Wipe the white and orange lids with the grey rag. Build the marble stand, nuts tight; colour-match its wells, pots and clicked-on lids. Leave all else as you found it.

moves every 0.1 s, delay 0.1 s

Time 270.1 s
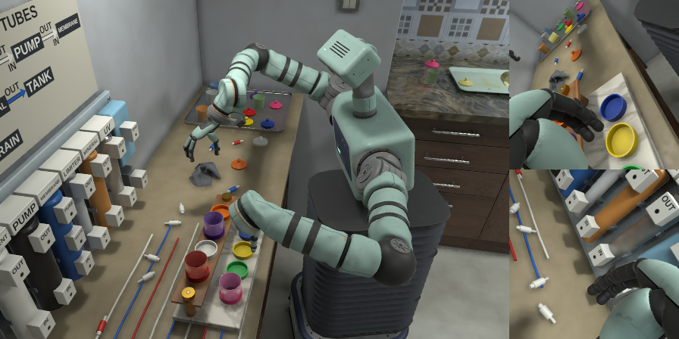C536 R463665508501600501405501469062t512502605i520577606m505576605e505621588 L495679436500600500509500400043t513489604i520433605m505433605e563649390

B494443442
B495449448
B496457457
B497468468
B499481481
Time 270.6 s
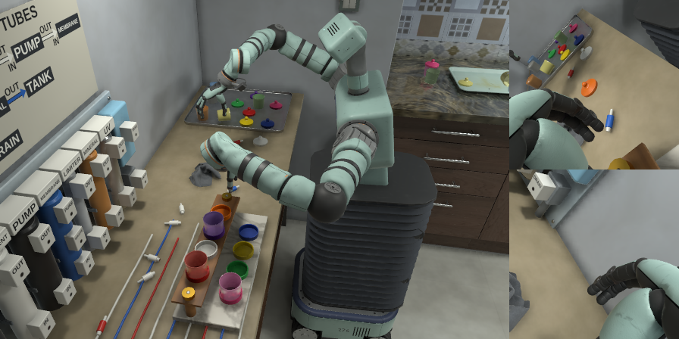C536 R466665567501600500401501490062t512502605i520577606m505576605e523621635 L483679489500600500488500401043t513489604i520433605m505433605e540649430

B500493493
hold
hold
hold
hold
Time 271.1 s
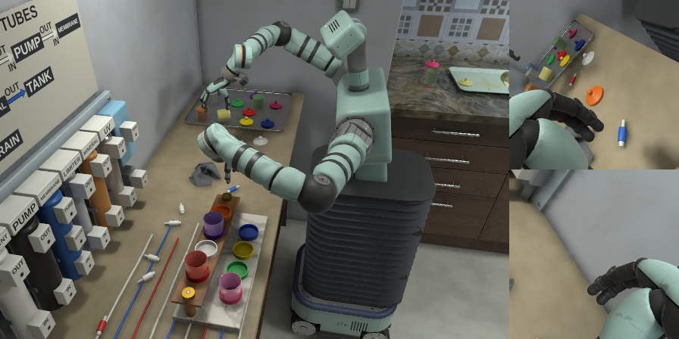C536 R467665575501600501400501493062t512502605i520577606m505576605e527621642 L482680497500600500485500401043t513489604i520433605m505433605e537649437

hold
hold
hold
hold
hold
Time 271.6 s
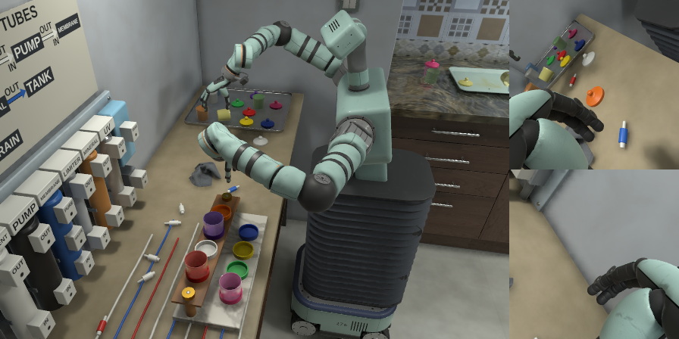C536 R467665575501600501400501493062t512502605i520577606m505576605e527621643 L482679497500600500485500401043t513489604i520433605m505433605e536649437

R504496510 L502499511500499502500t500503500i500497500m500497500
R507493520 L501500523499499504500t500509500i500491500m500491500
R511490531 L500501536499498505500t500511500i500489500m500489500
R514487539 L499502546499497507500
R515486544 L499502551499496508500
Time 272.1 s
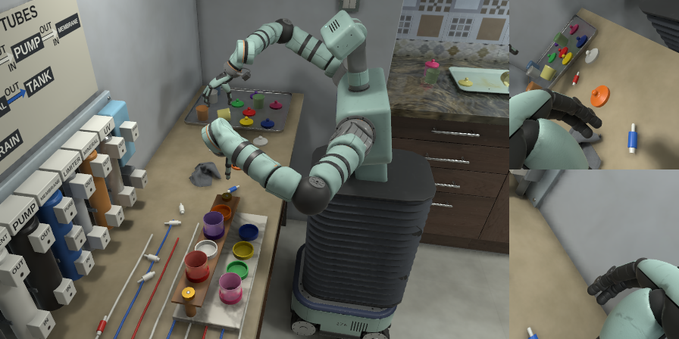C536 R470662583500600501400500493062t512502605i520577606m505576605e530620650 L481680506495600499487499401057t513495605i520425605m505426605e532652439

R515485546 L500502553499496509500
R515485546500500500500 L500503553499497509500
R516485546 L499503553500497509500
R516485546 L499503554500496509500
R516485546 L499503554500496509500
